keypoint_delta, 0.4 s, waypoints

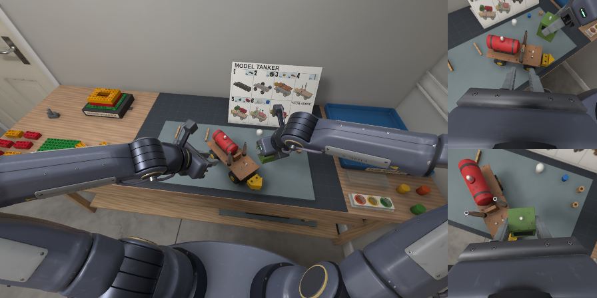R 147 517 399, -12 89 45, 96 -1 28, 49. L -41 476 333, 51 71 49, 69 0 -72, 27. Base. Camera 1501, 0 79 61, 100 0 0

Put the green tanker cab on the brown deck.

R447533496483500465445501497 L500500501499501501499501501 B500500500
